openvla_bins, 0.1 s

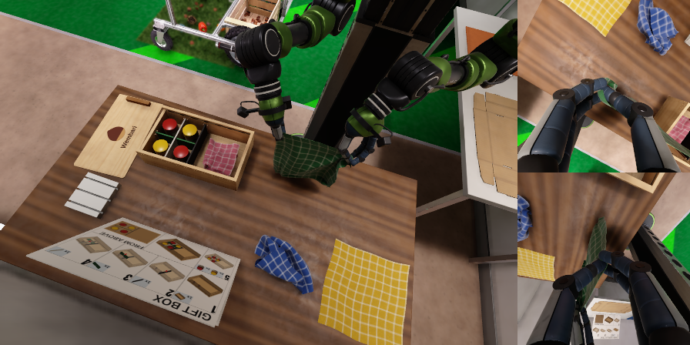R 57 -112 659, 22 38 90, -11 -91 41, 0, tips 0 -4 145, 12 2 147, -12 4 148. L 253 -39 643, -1 69 72, -98 13 -13, 0, tips 0 3 146, 12 -4 146, -12 -5 147. Base. Camera 813, 7 -41 -91

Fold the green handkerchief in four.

128 127 133 128 130 126 0 128 128 128 128 128 128 128 128 128 128 127 133 129 127 129 0 128 128 128 128 128 128 128 128 128 128 128 128
